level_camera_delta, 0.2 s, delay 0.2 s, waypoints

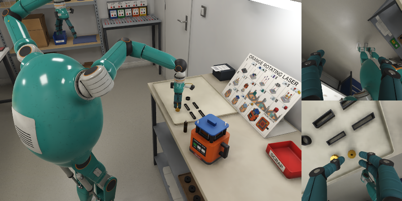R 132 717 1039, 0 100 0, -21 0 -98, 34, tips 0 -26 145, 12 25 146, -12 25 147. L -510 382 1313, 0 100 0, 82 0 -57, 126, tips 0 75 145, 12 -74 147, -12 -74 147. Base. Camera 772, -2 55 83, 100 3 0

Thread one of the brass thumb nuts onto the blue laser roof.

R498518501499501500500t500500500i500500500m500500500 L501500500500500500500 B500500500
